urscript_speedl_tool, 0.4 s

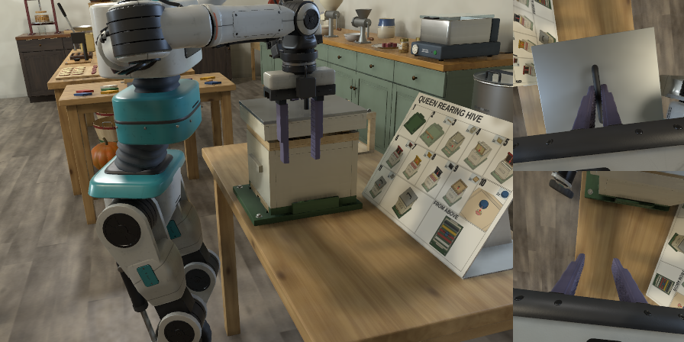R 75 312 916, 0 100 0, 96 0 27, 54. L 96 249 1181, 7 97 -24, -96 0 -27, 11. Base. Camera 529, -1 35 94, 100 4 0

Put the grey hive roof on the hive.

speedl(in_tool([0.000, 0.000, 0.000, 0.00, 0.00, 0.00]), a=5) # right
rq_move(148) # right
speedl(in_tool([-0.007, 0.000, 0.021, 0.00, 0.00, 0.00]), a=5) # left
rq_move(255) # left
set_base([0.000, 0.000, 0.000])
